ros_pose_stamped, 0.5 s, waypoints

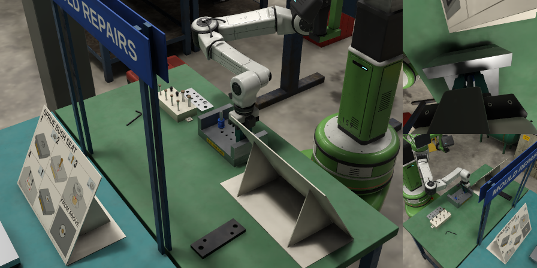R 724 176 921, 0 0 -100, 100 5 0, 23. Base. Camera 1597 1390 2103, -40 -68 -61, -85 52 -3
pose: {position: {x: 0.7235, y: 0.1762, z: 0.9207}, orientation: {x: -0.691, y: -0.723, z: 0.000, w: 0.000}}
gripper: {position: 0.0231}
base: {forward: 0.0000, left: 0.0000, turn_left: 0.000}

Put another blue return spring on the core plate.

pose: {position: {x: 0.7235, y: 0.1763, z: 0.9204}, orientation: {x: -0.691, y: -0.723, z: 0.000, w: 0.001}}
gripper: {position: 0.0351}
base: {forward: 0.0001, left: 0.0000, turn_left: 0.000}
